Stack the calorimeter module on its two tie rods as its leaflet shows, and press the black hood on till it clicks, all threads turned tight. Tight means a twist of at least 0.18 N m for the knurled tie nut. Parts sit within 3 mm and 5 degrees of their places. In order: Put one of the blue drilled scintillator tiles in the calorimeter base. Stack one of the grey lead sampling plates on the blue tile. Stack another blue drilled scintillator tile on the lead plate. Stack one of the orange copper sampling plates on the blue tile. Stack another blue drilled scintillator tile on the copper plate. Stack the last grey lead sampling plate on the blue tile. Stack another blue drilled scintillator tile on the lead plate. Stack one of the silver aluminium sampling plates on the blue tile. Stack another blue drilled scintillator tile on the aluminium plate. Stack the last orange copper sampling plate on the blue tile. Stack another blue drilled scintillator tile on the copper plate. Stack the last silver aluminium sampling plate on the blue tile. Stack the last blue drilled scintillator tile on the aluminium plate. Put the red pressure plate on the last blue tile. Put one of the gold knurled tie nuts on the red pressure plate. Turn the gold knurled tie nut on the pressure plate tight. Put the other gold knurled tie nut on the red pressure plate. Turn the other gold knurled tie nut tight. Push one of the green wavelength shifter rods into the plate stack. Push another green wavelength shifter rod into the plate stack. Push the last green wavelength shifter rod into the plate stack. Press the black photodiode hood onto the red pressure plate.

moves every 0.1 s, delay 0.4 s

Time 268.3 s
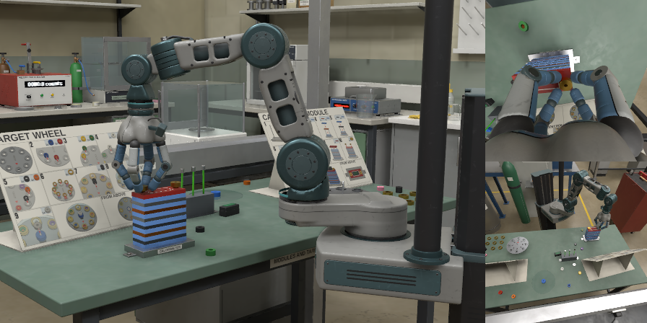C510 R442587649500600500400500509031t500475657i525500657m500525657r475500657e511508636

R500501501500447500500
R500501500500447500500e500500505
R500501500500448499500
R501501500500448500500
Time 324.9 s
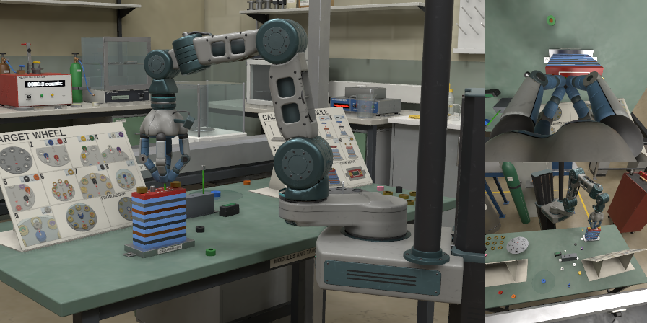C510 R454586660500600500400500505006t500487656i512500657m500512657r487500657e520506637

Rt500507496i487499493m500487493r513499493
Rt500502499i496500498m500496498r504500498
Rt500499500i501500500m500501500r499500500
Rt500497500i503500500m500503500r497500500
Rt500495500i505500500m500505500r495500500
Rt500488500i513500499m500513499r489500500
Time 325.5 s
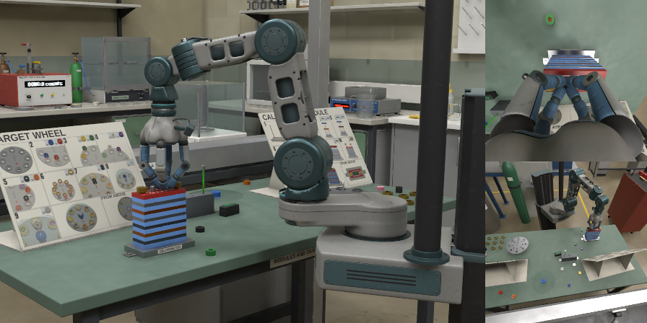C510 R454589660500600500400500505007t500486656i512500657m500512657r486500657e520506637

Rt500490501i511500500m500511500r491500500
Ri507500500m500507500
R500498500t500500501
R500490500t500501500
R500481501
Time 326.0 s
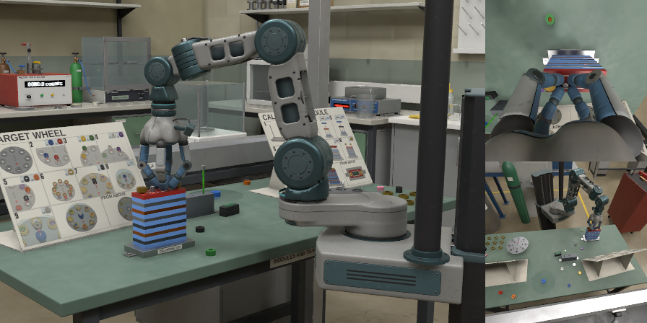C510 R454589660500600500400500505020t500480657i518500657m500519657r480500657e520506637

R501480508
R503483517
R505486534
R508487549
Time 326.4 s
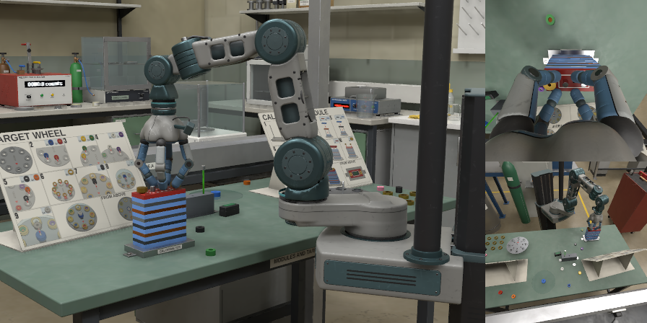C510 R454587660500600500400500505032t500474658i525500657m500525657r474500657e520506637

R510489559
R511490562e492503528
R512492563
R514494562
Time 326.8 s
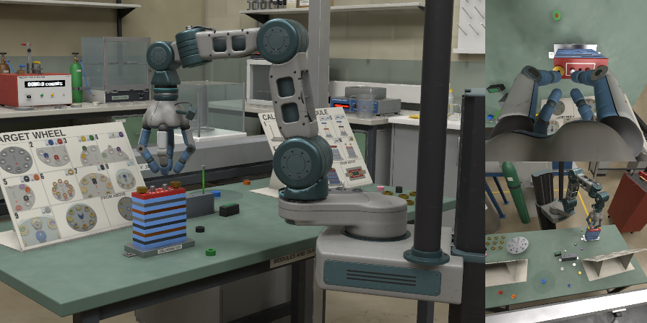C510 R454580665500600500400500505032t500475657i525500657m500525657r474500657e521506640

R515497563
R515500563501501500500
R515504562
R515507561
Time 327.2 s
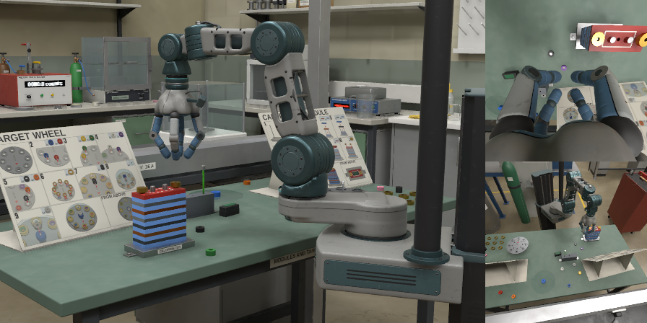C510 R460575693500600500400500505032t500475657i525500657m500525657r474500657e519507652

R515509559
R513511554
R510511541
R506511526
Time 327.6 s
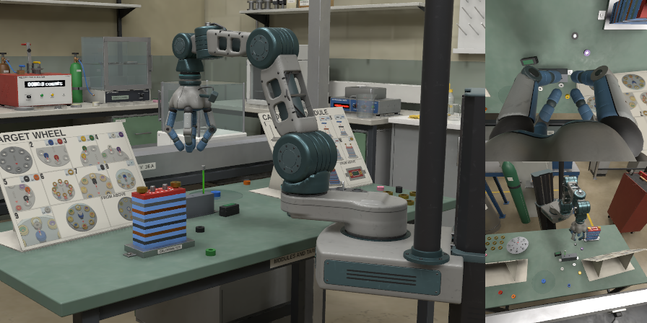C510 R467574720500600500400500506032t500475657i525500657m500525657r474500657e517510669

R503506511
R501502503
hold
hold
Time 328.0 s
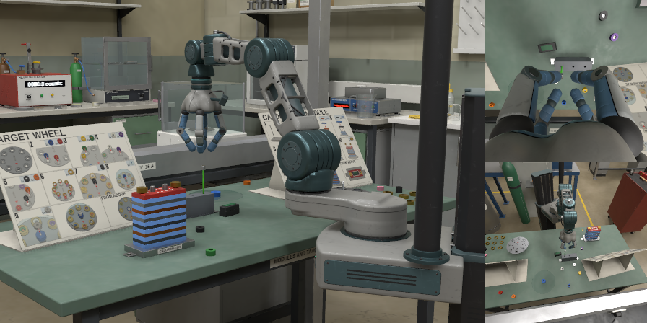C510 R472579742500600499400500506032t500475657i525500657m500525657r474500657e516516685

R499507499
R499515500t500503498i495500498m500495498r505500498
R500521500t500502500i498500500m500498500r502500500
R500522500t500504499i494500498m500494498r505500498
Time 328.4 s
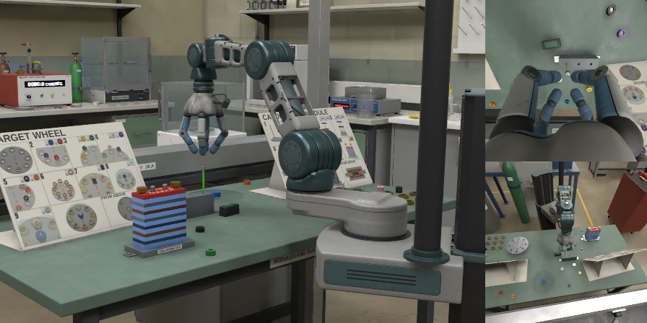C510 R473581745500600500400500506032t500475657i525500657m500525657r474500657e516517687

R500518500t500507497i489500495m500489495r510500495
R500513500t500499501i502500501m500502501r498500501
Rr496500503
Ri507500503m500507503
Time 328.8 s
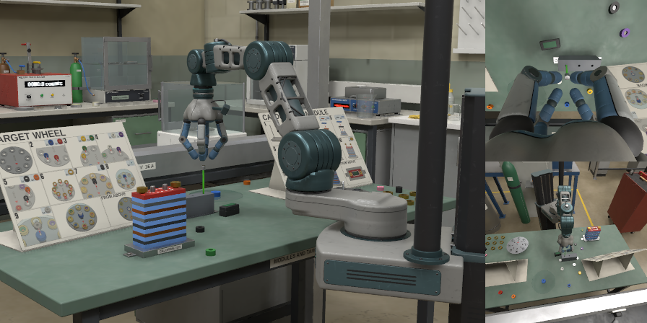C510 R473585745500600500400500506028t500476656i523500657m500523657r476500656e516517687

R500500500
hold
hold
Rt500505500i496500501m500496501r505500500
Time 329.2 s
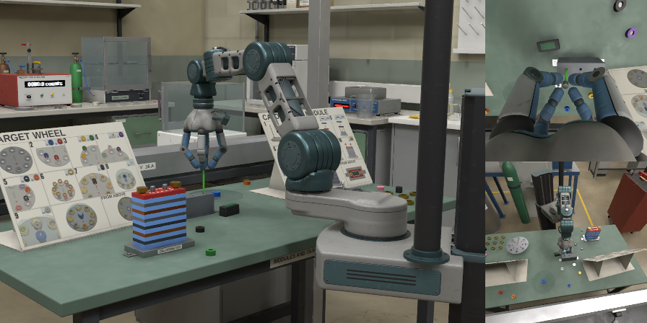C510 R473592745500600500400500506021t500479656i519500655m500519655r480500655e515518687

hold
Rt500506500i495500500m500495500r506500500
Rt500505500i494500500m500494500r506500500
Rt500505500i494500500m500494500r506500500
Rt500506500i495500500m500495500r506500500
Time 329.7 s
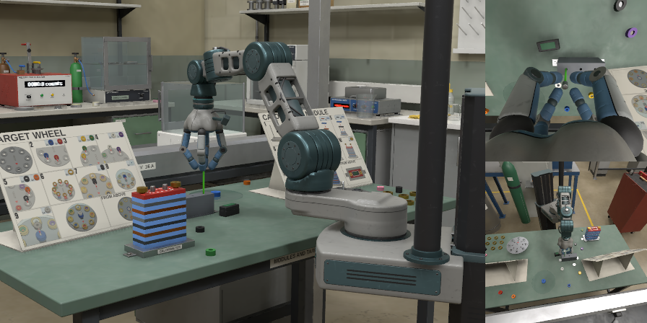C510 R473592745500600500400500506024t500479658i522500658m500522658r478500658e515518687

Rt500506500i494500500m500494500r506500500
Rt500501499i498500499m500498499r502500499
Rt500505496i492500495m500491495r508500495
Rt500509494i485500491m500485491r515500491
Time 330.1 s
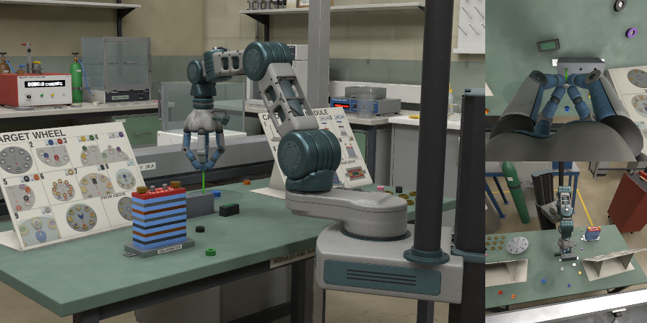C510 R473592745500600500400500506013t500485658i516500658m500516658r484500658e515518687

Rt500512493i481500489m500481489r519500489
Ri482500490
hold
hold
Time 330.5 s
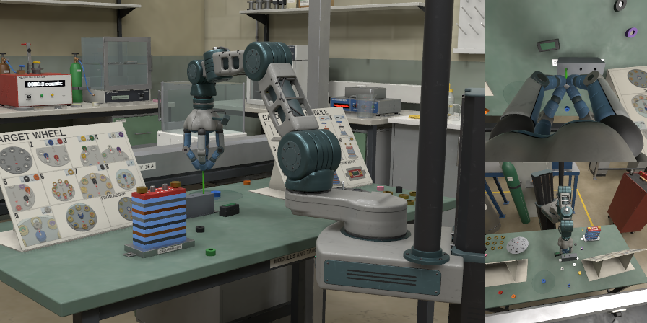C510 R473592745500600500400500506008t500487657i514500657m500514658r487500658e515518687

R500493500
R500482500
R500470500
R500462500
R499463495
R497469487
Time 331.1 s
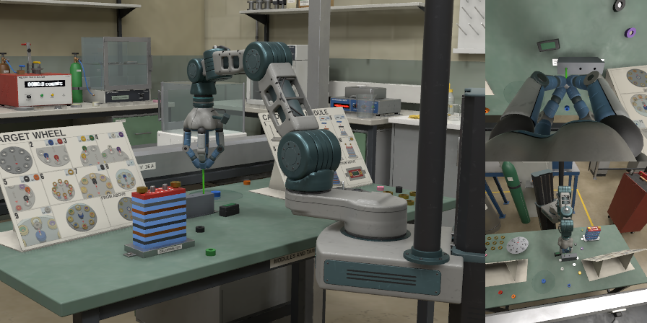C510 R473591745500600500400500506006t500488657i513500657m500513657r488500657e515518687

R494472473
R491471457e499489470
R489471446e500488462
R487472441
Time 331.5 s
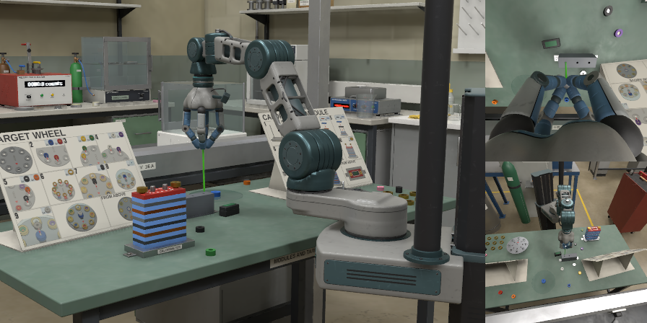C510 R473577745500600501400500506006t500488657i513500657m500513657r488500657e516516687

R486474441
R485475441
R484478439
R484481438
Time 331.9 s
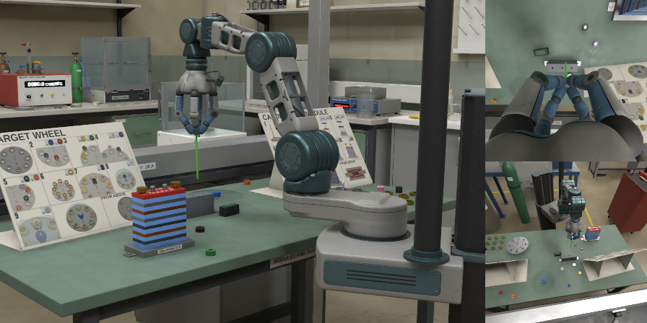C510 R468563725500600501400499506006t500488657i513500657m500513657r488500657e516512675

R484485437
R483489436
R483495437
R484500438
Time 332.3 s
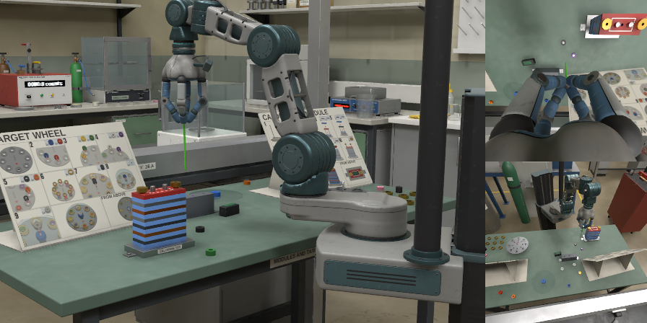C510 R462553700500600501400500506006t500488657i513500657m500513657r488500657e517508660

R487503446
R491506460
R495507476
R497505489
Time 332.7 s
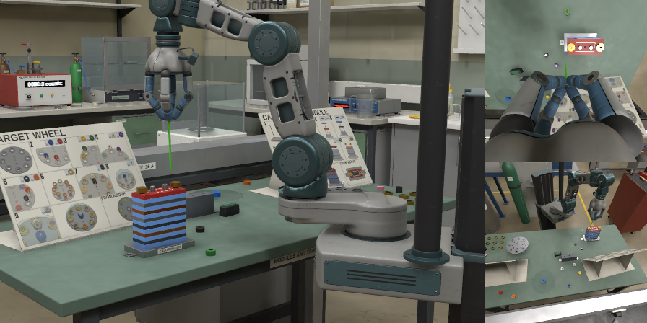C510 R454549673500600501400500506006t500488657i513500657m500513657r488500657e517507647

R499503496
R500502499499499500500
hold
hold
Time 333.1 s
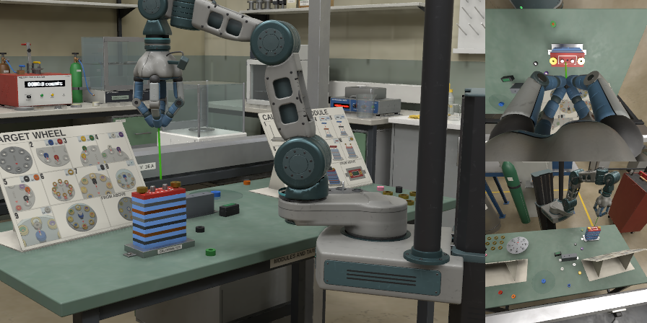C510 R451551658500600501400500506006t500488657i513500657m500513657r488500657e517507639

Rt500510495
R500500501
R498505502
R497511502
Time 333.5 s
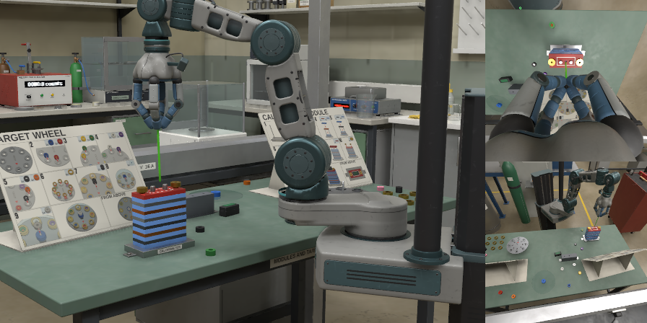C510 R451552657500600500400500505006t500488657i513500657m500513657r488500657e517507638

R497513502
R499511501
R500509500
R501508500
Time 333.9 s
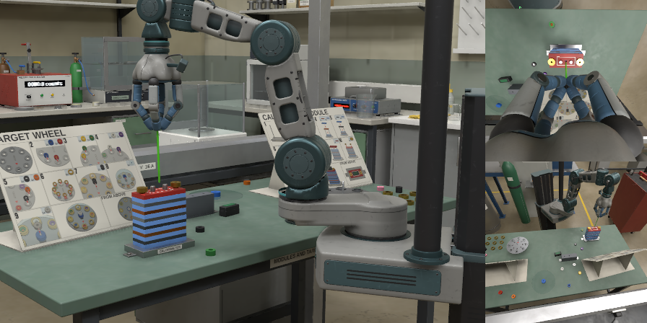C510 R450553658500600500400500505006t500488657i513500657m500513657r488500657e517507638

R500505500
hold
hold
hold
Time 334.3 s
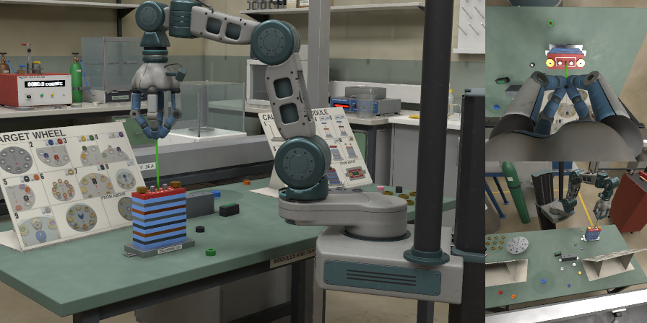C510 R450558658500600500400500505006t500488657i513500657m500513657r488500657e517507638

R501510500
R501521500
R501528499
R501530499
R501532500
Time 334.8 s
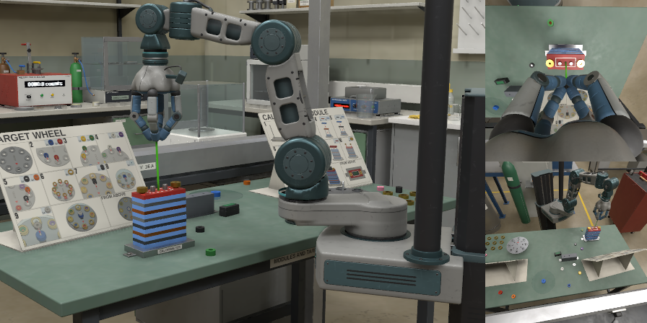C510 R449559658500600500400500505006t500488657i513500657m500513657r488500657e518506638

R501533500e499500495
R501532500
R501529499
R501522500
